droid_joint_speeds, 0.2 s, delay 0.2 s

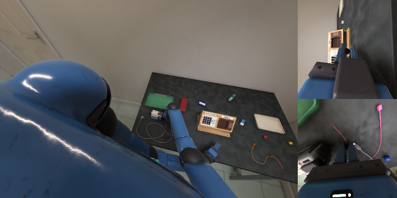R joints -45 36 44 0 -80 -139, 466 170 12, 0 0 -100, 7 -100 0, 13. L joints -56 15 56 -88 -41 14, 519 -177 56, 93 -23 -28, -28 4 -96, 18. Torso joints 739. Base. Camera 85 47 855, 44 37 -81, 65 -76 0

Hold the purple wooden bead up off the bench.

[0.00, -0.01, 0.01, 0.00, -0.01, 0.00, 0.96, 0.00, 0.00, 0.00, 0.00, 0.00, 0.00, 1.00, 0.000, 0.000, 0.000, 0.00]
